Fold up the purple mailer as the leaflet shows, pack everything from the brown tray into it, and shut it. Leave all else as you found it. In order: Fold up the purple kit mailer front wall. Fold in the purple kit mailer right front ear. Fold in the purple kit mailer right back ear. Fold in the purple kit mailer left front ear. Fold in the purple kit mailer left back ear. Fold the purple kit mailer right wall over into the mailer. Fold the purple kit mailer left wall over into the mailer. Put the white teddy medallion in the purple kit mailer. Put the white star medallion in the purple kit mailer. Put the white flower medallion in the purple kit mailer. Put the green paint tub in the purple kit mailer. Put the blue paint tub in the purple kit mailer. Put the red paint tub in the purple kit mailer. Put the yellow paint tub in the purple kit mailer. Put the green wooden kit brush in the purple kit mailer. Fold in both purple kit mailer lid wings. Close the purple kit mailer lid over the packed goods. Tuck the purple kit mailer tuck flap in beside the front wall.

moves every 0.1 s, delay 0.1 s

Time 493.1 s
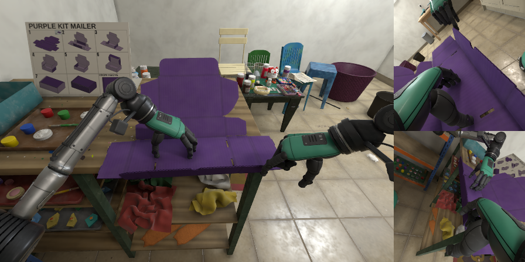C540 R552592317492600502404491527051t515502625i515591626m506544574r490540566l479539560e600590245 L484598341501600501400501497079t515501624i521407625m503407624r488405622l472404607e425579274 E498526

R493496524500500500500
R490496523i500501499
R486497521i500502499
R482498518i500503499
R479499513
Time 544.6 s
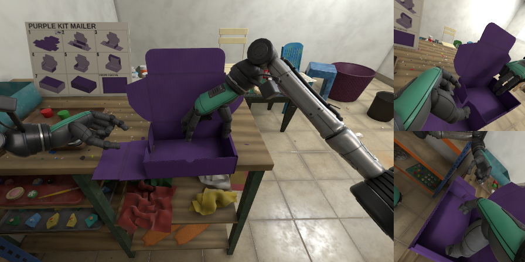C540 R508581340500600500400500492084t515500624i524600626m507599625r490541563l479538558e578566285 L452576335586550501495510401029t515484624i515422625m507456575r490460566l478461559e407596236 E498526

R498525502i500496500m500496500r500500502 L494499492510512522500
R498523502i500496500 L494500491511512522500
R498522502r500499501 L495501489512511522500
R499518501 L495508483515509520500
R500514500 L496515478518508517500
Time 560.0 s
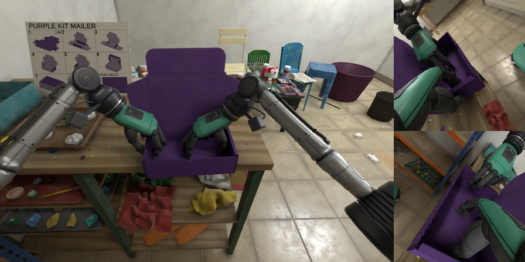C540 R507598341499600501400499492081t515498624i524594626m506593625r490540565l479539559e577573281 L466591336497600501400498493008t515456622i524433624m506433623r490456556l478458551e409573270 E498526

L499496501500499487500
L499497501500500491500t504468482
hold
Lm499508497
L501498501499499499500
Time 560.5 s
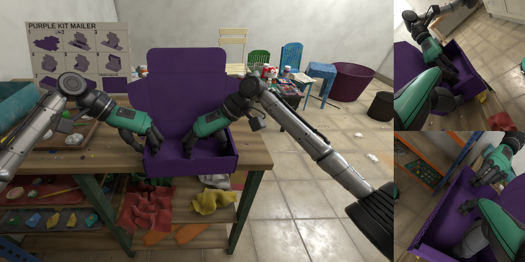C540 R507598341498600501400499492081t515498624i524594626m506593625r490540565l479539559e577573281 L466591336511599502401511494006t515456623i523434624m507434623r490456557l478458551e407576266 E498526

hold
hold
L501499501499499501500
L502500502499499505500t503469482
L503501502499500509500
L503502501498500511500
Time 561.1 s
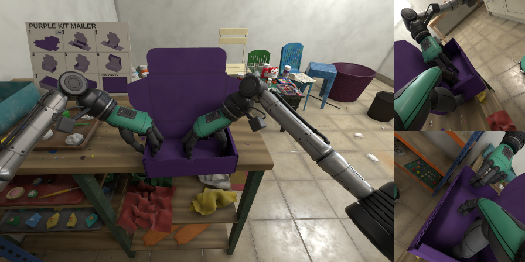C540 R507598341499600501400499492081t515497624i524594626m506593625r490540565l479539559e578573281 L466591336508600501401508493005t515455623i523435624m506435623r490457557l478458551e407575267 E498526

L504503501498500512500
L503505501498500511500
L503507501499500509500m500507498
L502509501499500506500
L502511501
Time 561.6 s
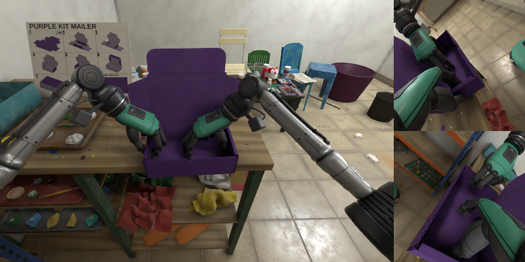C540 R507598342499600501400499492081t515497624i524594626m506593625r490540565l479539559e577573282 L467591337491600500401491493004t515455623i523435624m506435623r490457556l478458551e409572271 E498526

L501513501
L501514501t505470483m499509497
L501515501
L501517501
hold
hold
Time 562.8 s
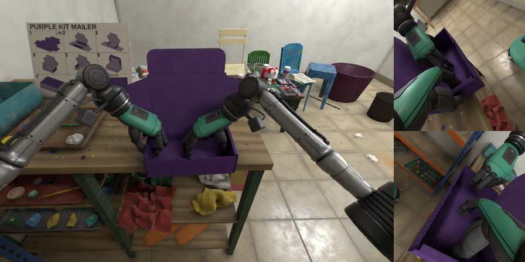C540 R507598342499600501400499492081t514497624i524594626m505593625r490540565l479539559e577573282 L467592337487599501401487493004t515456623i523437623m505437622r490457556l478458551e410571273 E498526

L501516501498500500500t504471485i499508498m500506499
L501516501498500497500t504475488i499506499m500504500
L501516501498500496500t503478490i500504500m500502500
L502516502498500496500t503480491i500503500
L502516502498500497500t503481491m500501500
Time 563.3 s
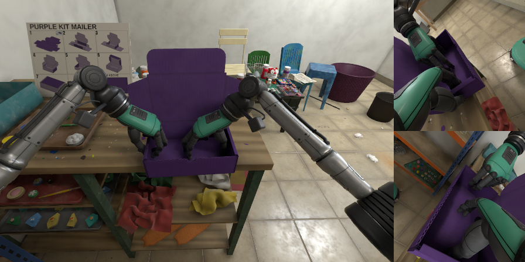C540 R507598342499600501400499492081t514497624i524594626m505593625r490540565l479539559e577573282 L467592337491600501401491493005t515457623i522437623m505437622r490457556l478458551e410572272 E498526

Lt502482492i500502499m501500500
Lt502482493i500501500
Lt502482493m500499501
Lt502483494i500499500m500499501
L501516501497500499500t502484494m500498501
L502516501497500498500t502485494i500499500
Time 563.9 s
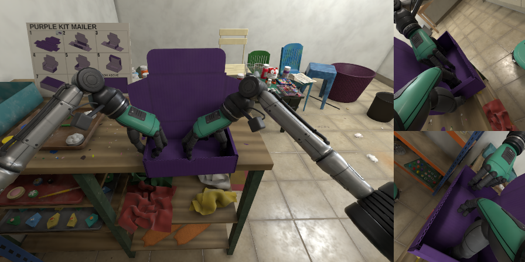C540 R507598342499600501400499492081t514497624i524594626m505593625r490540565l479539559e577573282 L467592337494600502400494493007t515458624i523437624m506436623r490456555l478458551e409573271 E498526

L502517501497499497500
L502517501497499497500t501486495
Li500499500m500499500
R500502503500500500500 L500502503499500501500
hold
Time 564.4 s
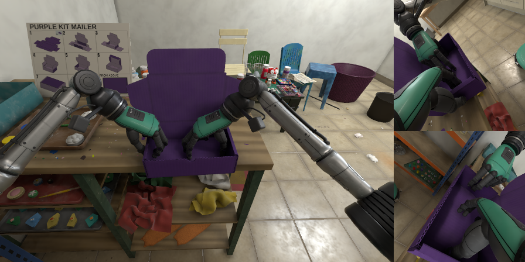C540 R507598342499600501400499492081t514497624i524594626m505593625r490540565l479539559e577573282 L468592337498600503400498493010t515461624i523436624m506435623r490456555l478458551e409574270 E498526

hold
R501503500499500500500m500501500 Lt501487495i500501500m500501500
hold
R500504499 L501507500
R500508498498500500500 L501514498497499499500
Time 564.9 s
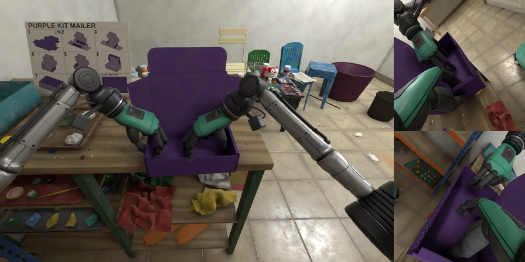C540 R507598342499600501400499492079t514499624i524594626m506593625r490540565l479539559e577572281 L468592337497600503400497493008t516457624i523435624m506434623r490456556l478458551e409573270 E498526

R500512497 L501521497496499498500
L501521497
Lt501486495
L500521498t501486495
R500502503500500500500 L500502503500500500500
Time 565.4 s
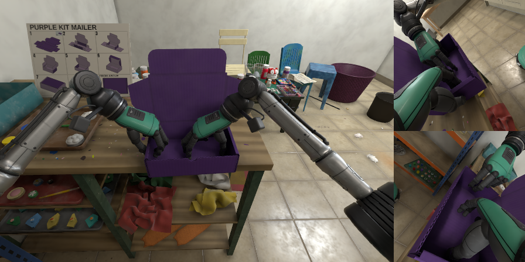C540 R507598342499600501400499492080t511498624i524594626m505593625r490540565l479539559e577573282 L468592338499600503400500492009t515459624i523436624m506435623r490456555l478458551e409574270 E498526

hold
hold
Li500502500
hold
R500503499499500500500 L500504499498500500500
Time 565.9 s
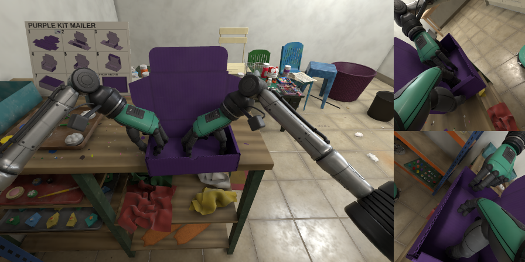C540 R507598341499600501400499492079t514499624i524594626m506593625r490540565l479539559e577573281 L468591338499600504400500493007t516457624i523435624m506435623r490457556l478458551e409574269 E498526

R500507499498500500500 L500511497496500501500
R501511498 L500519495494500501500
R501512498498500500500 L500521495
Lt501487495i500501500
R501512500
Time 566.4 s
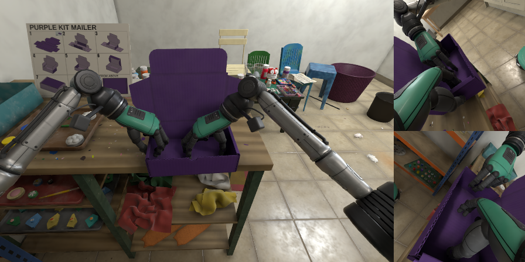C540 R507598342499600501400499492079t512499624i524594626m505593625r490540565l479539559e577573282 L468592338500600502400500493008t514458624i523436624m506435623r490456555l478458551e409574270 E498526

L498521497
Lt502484495m500501500
Lt503478491i499505499m500504499
L497520497t503477490i499505498m500505498
L496520497t503477490
L496519497
hold
L496519497
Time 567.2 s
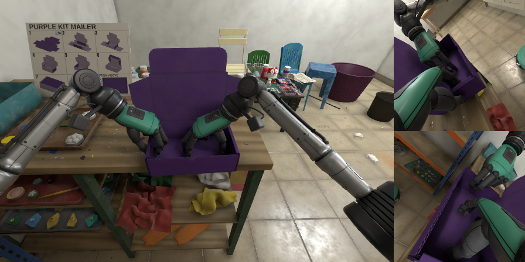C540 R507598342499600501400499492079t512499624i524594626m505593625r490540565l479539559e576573282 L468592338499600502400499493005t514457624i523436624m506436623r490456555l478458551e409574270 E498526

L496519497495499501500
hold
Lt504475488i500507498m499505498
L499515498495499503500t505467482i499511497m499509497
L501510500495498505500t506466481i499512496m499509496
L502506501496498504500t506465481m500510496
L502503500497499503500
L502501500497500503500i498512496
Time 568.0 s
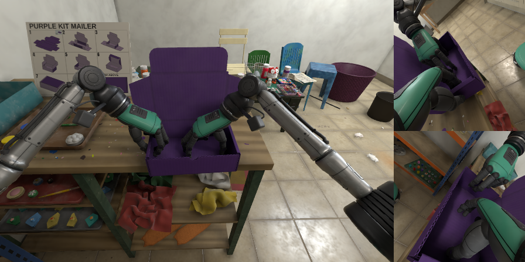C540 R507598341499600501400499492080t512498624i524594626m505593624r490540565l479539559e577573282 L468592338495600501400495492004t514456624i523437624m505437623r490456555l478458551e410573271 E498526

L502500500
L502499501498500501500
hold
L502499501
hold
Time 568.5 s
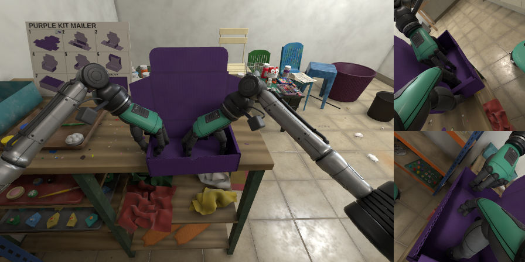C540 R507598341499600500400499492080t512498624i524594626m506592624r490540565l479539559e577573282 L469591337492600499401491492004t514456624i522437624m506437623r490457555l478458551e411572272 E498526

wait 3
L503502501499500501500
L503505501499499502500
L503508501499499503500
L503511501498500503500
L503513501498500503500
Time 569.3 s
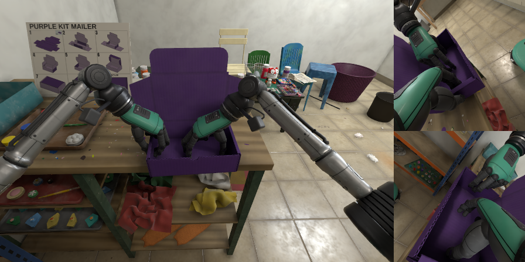C540 R507598342499600501400499492080t512498624i524594626m505592624r490540565l479539559e577573282 L469592338489599499401489491004t514456624i522437624m506437623r490457555l478458551e411572273 E498526

L503515501498500503500
L502516501
L502517501
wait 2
R501501502t503502501m501502501 L502511501t505470484i499508497m500506498
R501488504t503500501i500502500m501504501 L502506501t504473487i500506498m500505499
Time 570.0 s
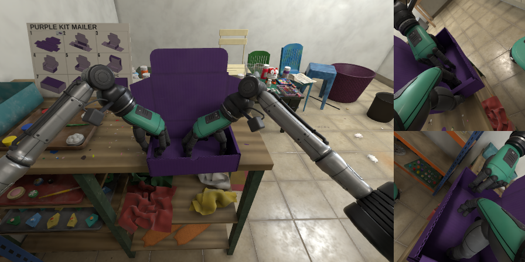C540 R507598342499600501400499492080t512498624i524594626m505592624r490540565l479539559e577573282 L469592338487599500401487491003t514456624i522438624m506438622r490457555l478458551e412572274 E498526

R501468502499499501500t502497501i500504500m501505501r500500501l500500501 L502504501t504476489i500505499m500504499
R502450497t501496500i500504500m500504500 L500503500t503478490m499503499
R507444493500502501500 Lt502480491i499506498
R515449492500505501500m500501500 Lt502482492i499506498
R533462491499511503500 Lt502483493m500504499
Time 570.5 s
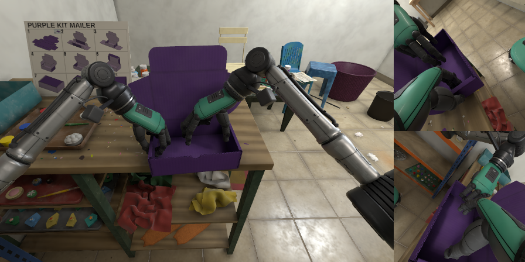C540 R508583340499600500400499492087t515496625i524598626m506598625r490540566l478539560e577567284 L469591337487599498401487491004t515455624i523436624m506436623r490457556l478458551e412571273 E498526

R549475491499517504500 Lm500503499
R559486491500521505500e549505470 Lt502484493
R560491492500523505500 L500504499i500505499
R558498494500526504500
R556504497500528503500 Lt502484494
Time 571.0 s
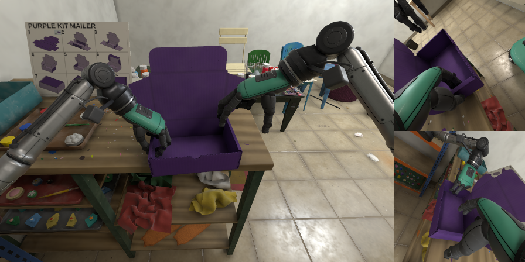C540 R532568335491600502403491523088t515495624i524598626m506598625r490540566l478539560e597567273 L469592337487599498401487491005t514456624i523436624m506436623r490457556l478458551e412571273 E498526

R555508498501529503500
R551509498501528502500 Lt502485494
R532506498501518501500
R512502500500507500500
hold
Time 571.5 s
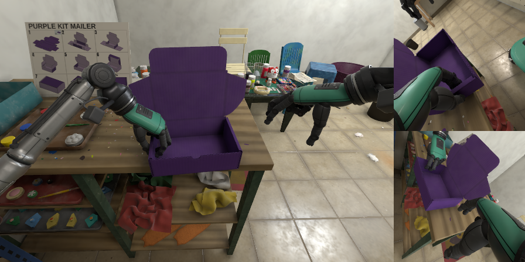C540 R557570334488599509424485563088t515495624i524598626m506598625r490540566l478539560e615567252 L469592337487599498401487491005t514455624i523435624m506436623r490457556l478458551e412571273 E498526

R499501501
hold
hold
hold
R500500499
hold
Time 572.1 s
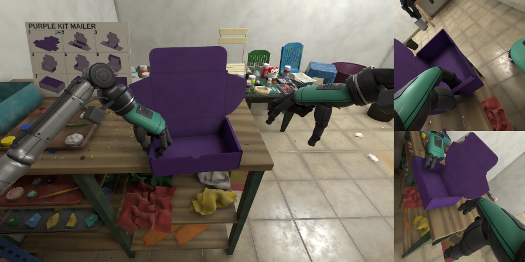C540 R557570334489599509424486564088t515495624i524598626m506598625r490540566l478539560e615567252 L469592337487599498401487491005t515455624i523435624m506436623r490457556l478458551e412571273 E498526

hold
hold
B502498500
B509491500
B517482500
L502504503 B525473500
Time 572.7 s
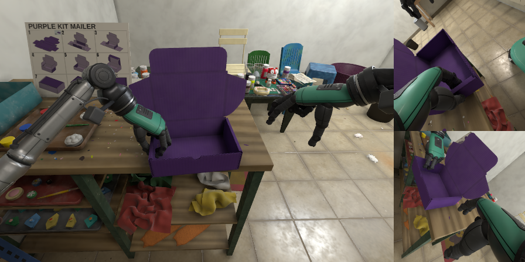C540 R557570334489599509424486564088t515495624i524598626m506598625r490540566l478539560e616567253 L470592337487599498401487491005t515455624i524435624m506436623r490457556l478458551e413571274 E498526

R504504504 Lt501486494i499506498m501503499 B529468499
R502502502 B531467499
B529469499
B524474500
B516482500
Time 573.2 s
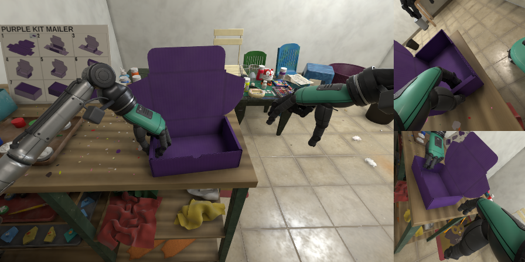C540 R557570334489599508424486564088t515495624i524598626m506598625r490540566l478539560e615567252 L469592337487599498401486491005t516455624i523435624m507436623r490457556l478458551e412571273 E498526

B508492500
hold
hold
hold
hold
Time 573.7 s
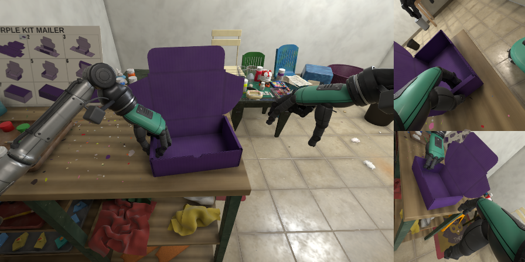C540 R557570334489599509424486564088t515495624i524598626m506598625r490540566l478539560e616567252 L470592337487599498401487491005t515455624i523435624m507436623r490457556l478458551e413571273 E498526

L501500501500500500500
hold
Lt499486495
hold
Lt499488496
Lt500495498i500503500m500501500
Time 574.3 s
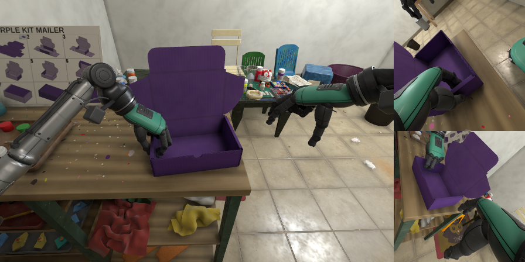C540 R557570334489599509424486564088t515495624i524598626m506598625r490540566l478539560e615567252 L470592337487599498401487491005t515455624i523435624m507435623r490457556l478458551e412571273 E498526

Lt500501500i500499500m500499500
Lt500501500
Lt500502500i500498500m500498500
Lt500502500i500498500m500498500
Lt500505499i500495500m500495500
Lt500517500i500488500m500489501r500500503l500500503
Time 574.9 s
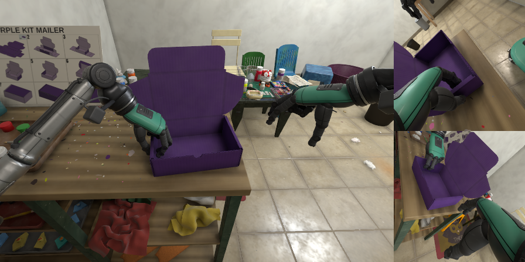C540 R557570334489599508424486564088t515495624i524598626m506598625r490540566l478539560e615567252 L470592337487599498401487491010t515458624i523432624m507433623r490457556l478458551e412571273 E498526

Lt500521500i500488501m500488502r500501505l501502505
Li500493501m500492502r500503510l501503504
Lt500509500i500499501m499498501r500502508l501502504
Li500503500m499502500r499500508l500501504
Li500504500m500504500r499500507l500500503
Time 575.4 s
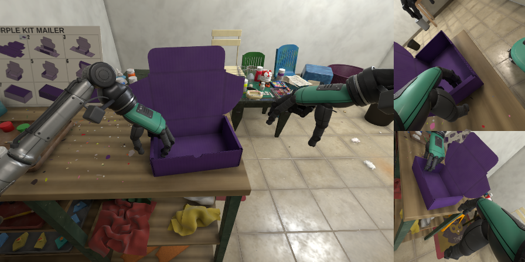C540 R557570334489599509424486564088t515495624i524598626m506598625r490540566l478539560e615567252 L470591337487599498401487491043t515478624i524420625m507421625r490459562l479461556e412571273 E498526

Li500504500m500504500r500500508
L499502500i500503500
L499486500i500502500
L499465500
R500499500 L494454500500495498500r500500501
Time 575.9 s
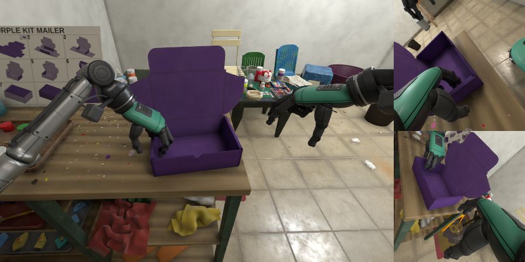C540 R557570334489599509424486564088t515495624i524598626m506598625r490540566l478539560e615567252 L469590337487599499401487491040t515480624i523425626m506425625r490461569l478461559e412570274 E498526

L486460498501488496500r500501497
L474473497503479494500
L466484498504473491500
L461490498505470490500r500500498
L460492498504469490500r500500498
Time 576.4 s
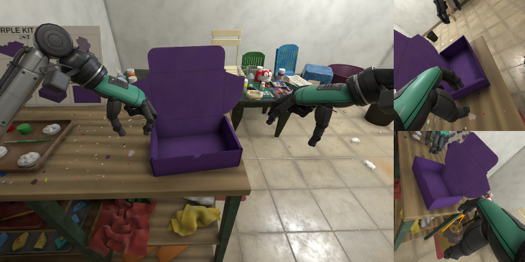C540 R557570334489599508424486564088t515495624i524598626m506598625r490540566l478539560e615567252 L460572337496600500406496465040t515480624i523425626m506425625r490461569l478461559e404567270 E498526

L454495499503469493500
L445500501501469497500r500499499
L437505503499469499500r500499499
L433507504498469500500
L432508505498469501500
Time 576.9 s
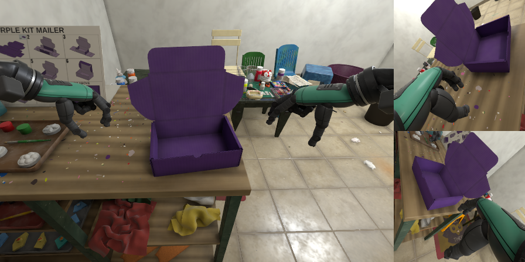C540 R557570334489599509424486564088t515495624i524598626m506598625r490540566l478539560e615567252 L435571337505600505440507421040t515480624i523425626m506425625r490460567l478461559e389569251 E498526

L432508505498469502500
L432508505498469502500
L432507505497469502500
L432508505497469501500
L432509505498468501500
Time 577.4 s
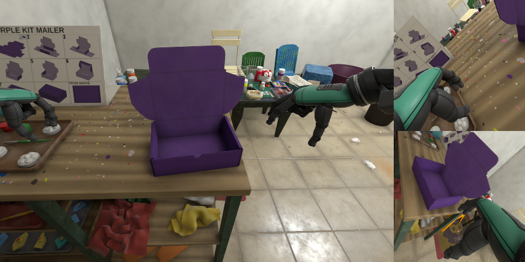C540 R557570334489599508424486564088t515495624i524598626m506598625r490540566l478539560e615567252 L403574339502600504485504401040t515480624i523425626m506425625r490460566l478461559e381564240 E498526

L433513505498468502500
L436517504499467502500
L438522503499467501500
L441524503500468501500
L460517502500478501500
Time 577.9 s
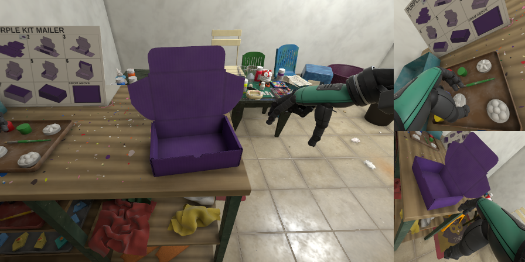C540 R557570334489599509424486564088t515495624i524598626m506598625r490540566l478539560e615567252 L368581341500600501542501409040t515480624i523425626m506425625r490460566l478461559e380562239 E498526

L483508501500490501500
hold
hold
hold
hold
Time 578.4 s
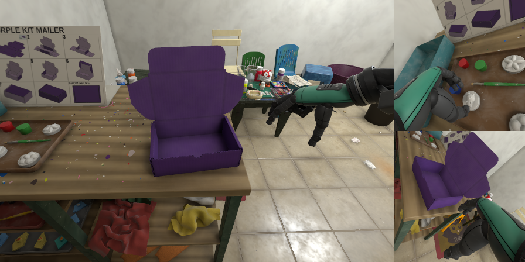C540 R557570334489599509424486564088t515495624i524598626m506598625r490540566l478539560e615567252 L354586342500600501564501423040t515480624i523425626m506425625r490460566l478461559e381563241 E498526

hold
L501499499
hold
hold
hold
L499507500t500505500i500496500m500496500
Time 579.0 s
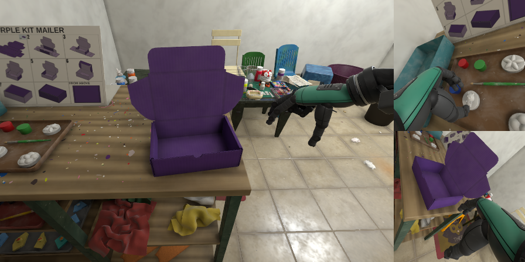C540 R557570334489599508424486564088t515495624i524598626m506598625r490540566l478539560e615567252 L354586342499600501563501423040t515480624i523425626m506425625r490460566l478461559e381563241 E498526

L499513501t500510500i500490500m500490500
L499517501t500511500i500489500m500489500
L500516501t500508500
L500514500
L500512499
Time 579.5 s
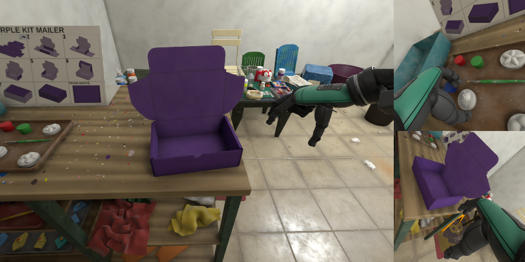C540 R557570334489599508424486564088t515495624i524598626m506598625r490540566l478539560e615567252 L354593342500600501563501423063t515492624i524414626m506414625r490460566l478461559e382565241 E498526

L499507499
hold
L500500500
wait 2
L500501500
L500503500
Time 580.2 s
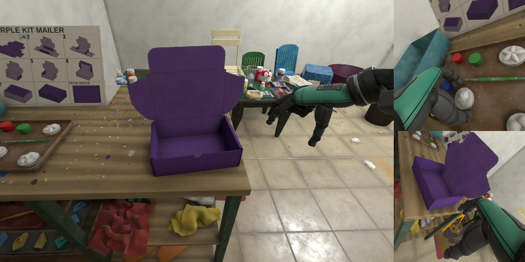C540 R557570334489599508424486564088t515495624i524598626m506598625r490540566l478539560e615567252 L354596342499600501563501423064t515493624i524414626m506414625r490460566l478461559e382566240 E498526

L500505500
L500505500
L500504500
L500504499
L500500500
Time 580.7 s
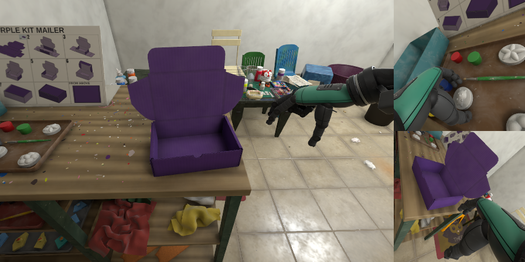C540 R557570334489599508424486564088t515495624i524598626m506598625r490540566l478539560e615567252 L354597342499600501563501423064t515493624i524414626m506414625r490460566l478461559e382567240 E498526

hold
hold
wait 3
Lt500498500
L500500499t500494500i500504500m500505500
hold
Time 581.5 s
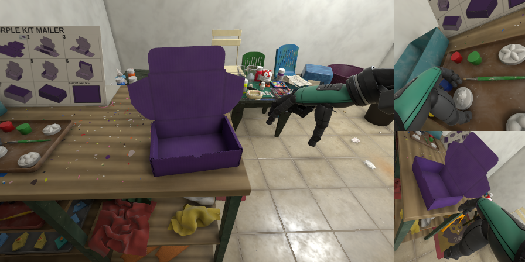C540 R557570334489599508424486564088t515495624i524598626m506598625r490540566l478539560e615567252 L354597342499600501563501423063t515492624i524414626m506414625r490460566l478461559e382567240 E498526

Lt500495500i500504500m500505500
L500500500t500496500i500505500m500505500
Lt500496500i500505500m500505500
Lt500496500i500505500m500505500
Lt500496500i500505500m500505500
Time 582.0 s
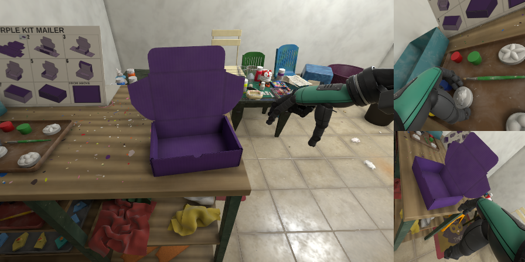C540 R557570334489599508424486564088t515495624i524598626m506598625r490540566l478539560e615567252 L354597342500600501563501423049t515486625i523422626m506422625r490460566l478461559e382567240 E498526

L500494500t500496500i500505500m500502500
L500485500t500501500i500506500m500499500
L505475500t500496499i500501499m500502499r500500499
L512468500500501500500t500494499i500501499r500500497l501500498
L528469501500504500500m500503500
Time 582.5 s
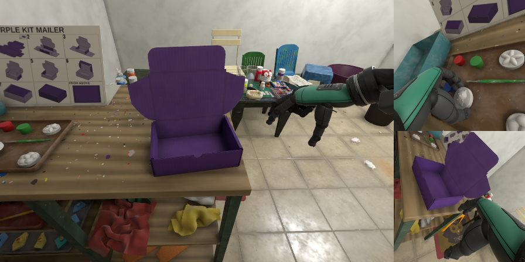C540 R557570334489599508424486564088t515495624i524598626m506598625r490540566l478539560e615567252 L355591342500600501563501423046t515485624i524425625m506424625r490460566l478461559e382565240 E498526

L545477502500506500500i500502500r500500497l501500497
L558484502499507500500r500500497l500499498
L561485503499508500500r500499498
L562485503500508500500
L562485502500508500500
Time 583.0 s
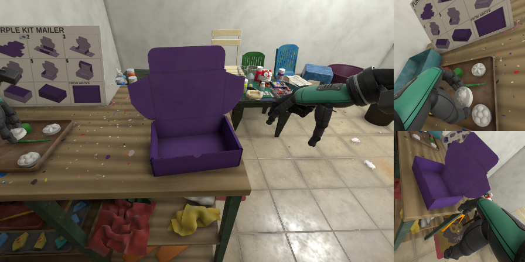C540 R557570334489599508424486564088t515495624i524598626m506598625r490540566l478539560e615567252 L381580343499600501554501416045t515485624i524425625m506424626r490459562l479460555e383566244 E498526

L562486502500508499500
L562487502499508499500
L562491500499508500500
L563495496500508500500e515505519
L563498494500508499500t501496500i499503500m500503499r500500499l500500499
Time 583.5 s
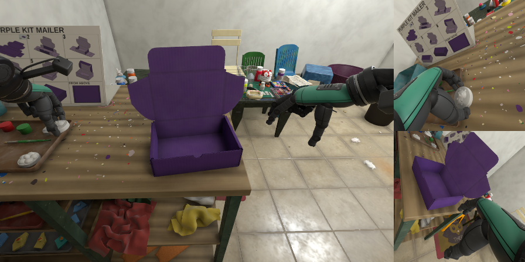C540 R557570334489599508424486564088t515495624i524598626m506598625r490540566l478539560e615567252 L413574344499600501542501409045t515485624i524425625m506424626r490459562l479460556e390569254 E498526

L562499493500508499500
L562499494500508500500
L562500495500508500500
L563500499499508499500
L563499503499508499500
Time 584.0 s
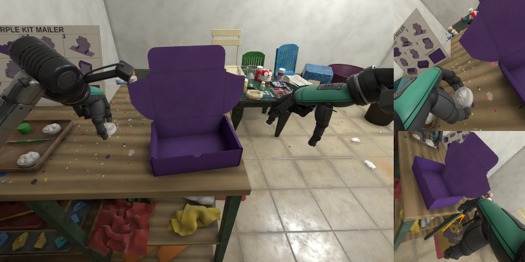C540 R557570334489599508424486564088t515495624i524598626m506598625r490540566l478539560e615567252 L445574341499600501529502404045t515485624i523425626m506425625r490459561l478460555e401572264 E498526

L563499506500508500500
L562500508500508500500
L562500508500508500500e537494521
L562500508500508499500e538492519
L562499508501508499500e539490517
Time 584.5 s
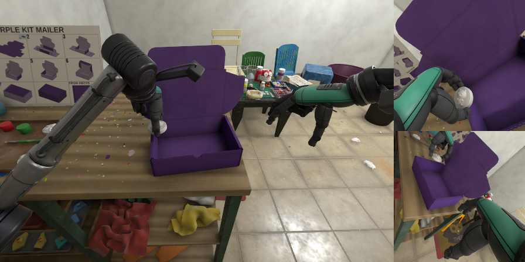C540 R557570334489599508424486564088t515495624i524598626m506598625r490540566l478539560e615567252 L478574344499600500515500401045t515485624i523425626m506425625r490459561l478460555e421571277 E498526

L563500507501508499500e534481518
L562500507501508500500e526471518
L558502507501508500500e525468516
L544514506500506499500e521484508
L524530504e510505499
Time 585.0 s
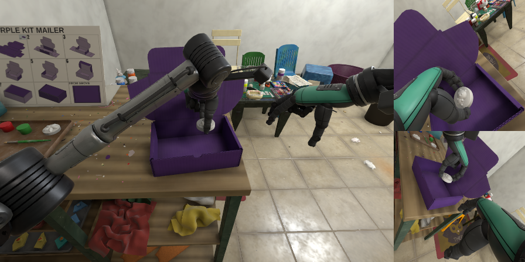C540 R557570334489599508424486564088t515495624i524598626m506598625r490540566l478539560e615567252 L509575349499600501500501400045t516485624i523425626m506425625r490459561l478460555e438560287 E498526

L508543502500501499500e500519494
L501546501e495522492
L499539500e494518492
L500528499
L500514499
